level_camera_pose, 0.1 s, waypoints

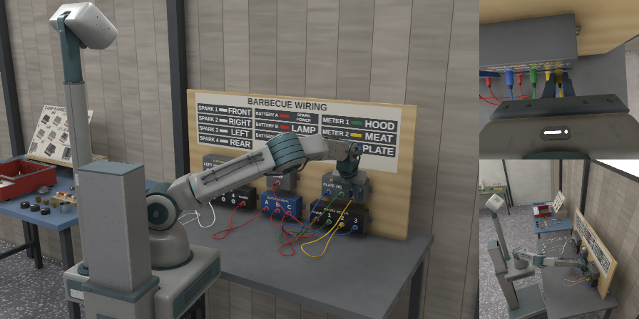R 401 603 1657, 25 87 42, 84 1 -54, 13. Camera 773, 0 27 96, 100 2 0
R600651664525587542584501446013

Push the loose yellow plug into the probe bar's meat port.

R602651667527586543584501446000
